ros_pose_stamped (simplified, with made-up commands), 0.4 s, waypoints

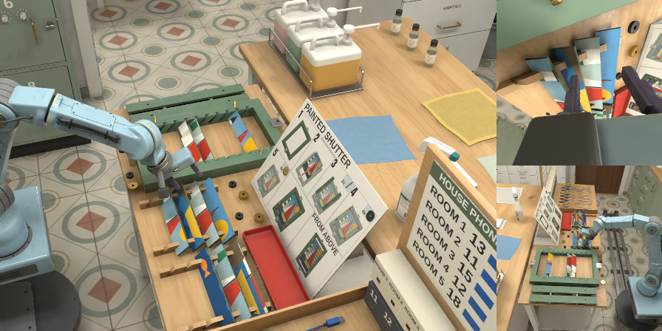R 561 -230 907, 42 -1 -91, 91 -2 42, 57. Base. Camera 329 -1312 1968, 28 69 -67, 93 -36 2
pose: {position: {x: 0.5614, y: -0.2301, z: 0.9071}, orientation: {x: 0.700, y: 0.681, z: 0.149, w: 0.155}}
gripper: {position: 0.0567}
base: {forward: 0.0000, left: 0.0000, turn_left: 0.000}

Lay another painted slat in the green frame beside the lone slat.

pose: {position: {x: 0.4931, y: -0.2912, z: 0.8896}, orientation: {x: 0.701, y: 0.681, z: 0.148, w: 0.152}}
base: {forward: 0.0000, left: 0.0001, turn_left: 0.000}
